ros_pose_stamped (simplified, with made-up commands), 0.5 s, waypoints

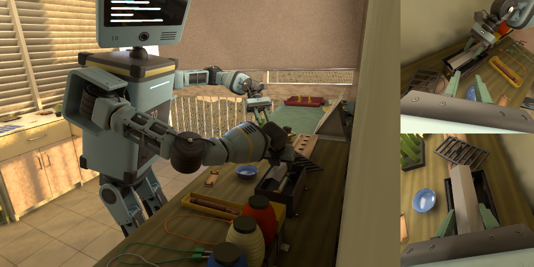R 587 41 140, 13 57 -81, 97 -23 -1, 54. L 509 216 268, 35 -68 -64, -89 -45 -1, 32. Base. Camera 591 -940 609, -30 90 -32, 95 30 -6
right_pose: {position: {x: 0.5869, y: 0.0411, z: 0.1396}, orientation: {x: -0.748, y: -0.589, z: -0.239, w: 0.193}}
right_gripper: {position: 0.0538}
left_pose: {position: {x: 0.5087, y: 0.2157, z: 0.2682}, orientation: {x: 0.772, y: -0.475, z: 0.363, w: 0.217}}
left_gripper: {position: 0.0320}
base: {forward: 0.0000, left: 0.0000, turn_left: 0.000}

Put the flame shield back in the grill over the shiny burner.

right_pose: {position: {x: 0.5923, y: 0.0425, z: 0.1044}, orientation: {x: -0.744, y: -0.591, z: -0.241, w: 0.197}}
right_gripper: {position: 0.0438}
left_pose: {position: {x: 0.5086, y: 0.2157, z: 0.2679}, orientation: {x: 0.772, y: -0.475, z: 0.363, w: 0.217}}
base: {forward: -0.0001, left: 0.0003, turn_left: 0.000}
